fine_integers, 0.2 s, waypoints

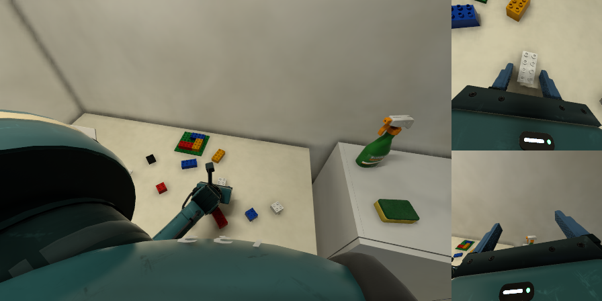R 456 -237 1380, 89 45 -7, 45 -84 30, 110. L 408 274 764, 62 23 -75, 35 -94 0, 55. Base. Head 33 48. Camera 95 43 1400, 56 37 -74, 55 -84 0
45625,-23681,137977,-20522,-8420,-20630,11000,40841,27437,76433,-27840,-4996,-10591,5521,0,0,0,5766,8365

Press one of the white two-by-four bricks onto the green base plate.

45628,-23683,137970,-20521,-8420,-20630,11000,40914,27364,76209,-27835,-4993,-10608,5521,1,0,-7,5783,8361
